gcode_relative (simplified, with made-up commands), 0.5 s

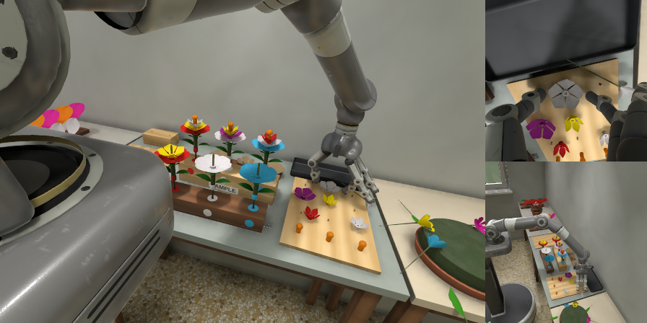R 667 -346 44, -1 -3 -100, -31 -95 3, 74, tips 0 -50 176, 30 123 158, 0 48 178, -30 119 162. Base. Camera -23 -204 451, 85 19 -49, 27 -96 8

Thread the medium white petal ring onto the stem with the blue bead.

G91 G1 X0.1 Y-0.7 Z-2.6 A0.0 B0.0 C0.0 S74.3
